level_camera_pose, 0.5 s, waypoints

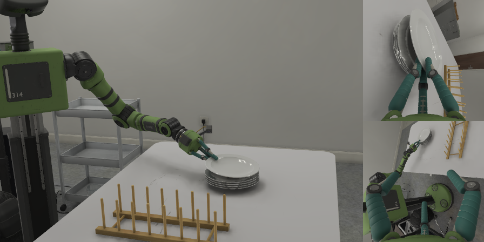R -519 134 1136, 72 57 39, 32 23 -92, 102. L 98 528 1455, 69 40 -61, 29 -92 -27, 10. Camera 598, -1 25 97, 100 4 0
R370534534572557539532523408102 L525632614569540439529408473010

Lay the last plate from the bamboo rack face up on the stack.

L524636614569538438529408475000
